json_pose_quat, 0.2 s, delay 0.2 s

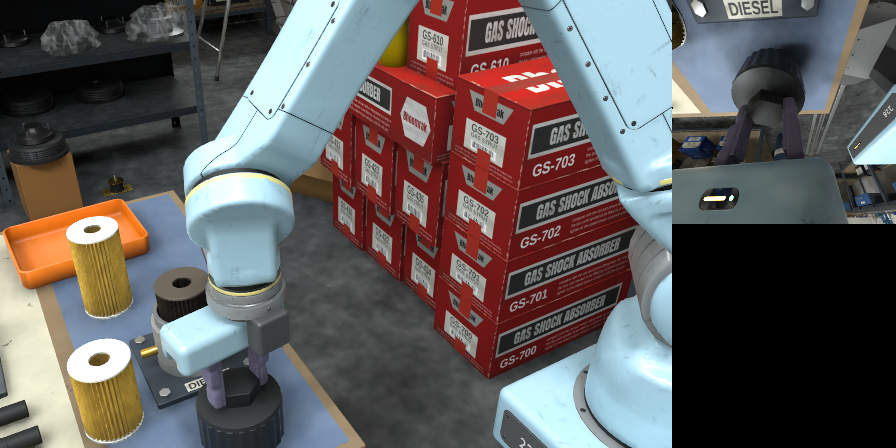R 436 -182 67, 1 0 -100, -99 -17 -1, 35. Base. Camera 602 270 524, -42 -74 -52, -87 50 0
{"arm": {"position": [0.436, -0.182, 0.067], "rotation": [0.003, -0.764, 0.645, -0.001], "gripper": 0.035}, "base": [0.000, 0.000, 0.000]}

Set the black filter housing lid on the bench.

{"arm": {"position": [0.436, -0.182, 0.066], "rotation": [-0.001, -0.764, 0.645, -0.002], "gripper": 0.072}}
